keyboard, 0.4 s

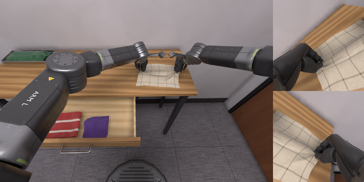R 244 514 557, -5 100 1, 6 0 100, 0, tips 14 43 124, 21 52 126, 3 48 125, -13 47 122, -28 48 109. L 45 513 569, 5 100 1, -5 1 -100, 0, tips 15 -40 124, 22 -51 126, 4 -43 122, -12 -47 122, -28 -49 109. Base. Head 0 50. Camera 1379, 0 79 61, 100 0 0

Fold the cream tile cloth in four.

R> r43 s2 L> a1 r43 s4
